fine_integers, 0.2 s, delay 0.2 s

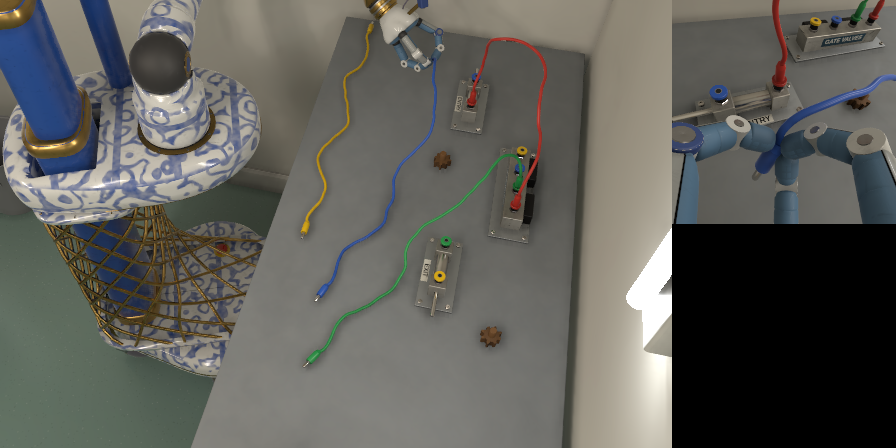R 616 99 108, 58 -62 -53, -81 -50 -31, 4, tips 0 -16 132, 4 4 131, -6 6 131. Base. Camera 249 -1044 1174, 8 57 -82, 99 -13 0
61578,9899,10834,21296,-14411,13903,408,0,-1589,13215,419,352,13122,-635,604,13077,0,0,0

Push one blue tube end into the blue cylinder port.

66602,10179,13168,20871,-7752,17904,110,0,-144,12226,-1261,-659,11526,941,-508,11666,9,-5,-1
